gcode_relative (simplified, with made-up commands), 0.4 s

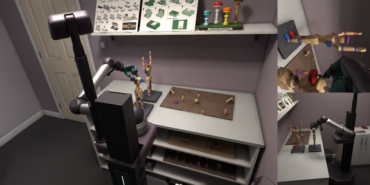R 428 144 294, 0 -71 -70, 100 0 0, 15, tips 15 25 124, 15 67 125, 6 45 63, -10 42 56, -22 41 51. Base. Camera -644 -398 859, 77 39 -50, 39 -91 -10

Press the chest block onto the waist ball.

G91 G1 X0.2 Y-0.8 Z-0.8 A0.0 B0.0 C0.0 S0.1
